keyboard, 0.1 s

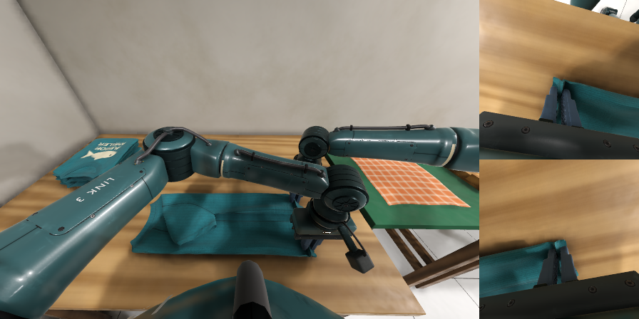R 173 411 314, 0 100 0, 100 0 -1, 8. L 170 411 175, 1 100 0, -100 1 1, 9. Base. Head 3 39. Camera 1208, 0 63 78, 100 0 0

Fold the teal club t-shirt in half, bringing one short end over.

R> x1 L> x1
